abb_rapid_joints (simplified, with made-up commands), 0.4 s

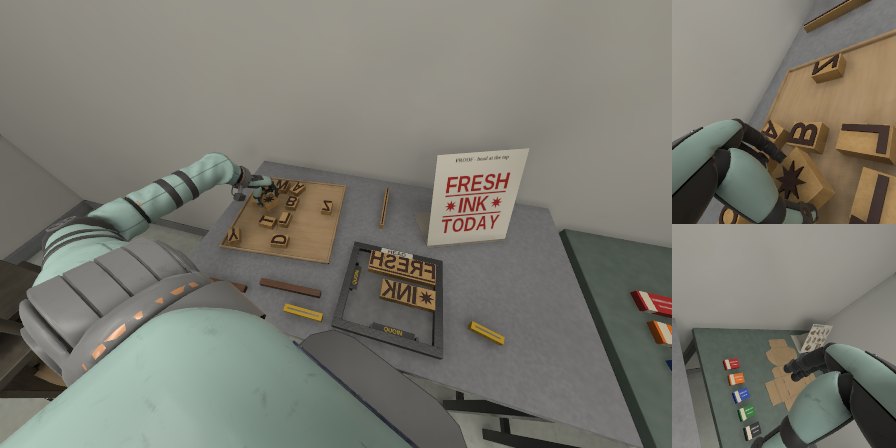R joints 154 78 -109 95 -128 131 -153, 398 -303 1460, 0 0 -100, 77 -64 0, 81, tips 13 -10 103, 18 89 104, 3 90 105. L joints -15 68 9 94 95 -56 -4, 365 542 942, 0 0 -100, -98 17 0, 29, tips 13 -10 104, 13 -67 106, 6 -36 55. Torso joints 349. Base. Head 35 50. Camera 72 46 1473, 50 37 -78, 58 -81 -2
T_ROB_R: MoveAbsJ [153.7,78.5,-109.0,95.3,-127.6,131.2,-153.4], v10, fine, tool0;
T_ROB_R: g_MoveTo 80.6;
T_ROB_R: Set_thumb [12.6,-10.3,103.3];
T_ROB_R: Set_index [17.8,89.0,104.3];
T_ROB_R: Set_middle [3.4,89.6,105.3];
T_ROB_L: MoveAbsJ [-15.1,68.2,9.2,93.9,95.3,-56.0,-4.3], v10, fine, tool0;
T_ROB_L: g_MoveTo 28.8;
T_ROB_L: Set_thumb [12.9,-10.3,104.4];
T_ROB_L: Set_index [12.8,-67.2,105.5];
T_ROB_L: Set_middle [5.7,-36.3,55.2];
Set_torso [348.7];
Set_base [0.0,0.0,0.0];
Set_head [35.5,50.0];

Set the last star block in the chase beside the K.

T_ROB_L: MoveAbsJ [-15.0,69.1,9.6,97.8,104.7,-61.1,-14.9], v150, fine, tool0;
T_ROB_L: g_MoveTo 14.4;
T_ROB_L: Set_thumb [13.8,-27.8,101.6];
T_ROB_L: Set_index [14.8,-49.3,102.5];
T_ROB_L: Set_middle [5.7,-37.3,53.2];
Set_head [35.4,50.0];
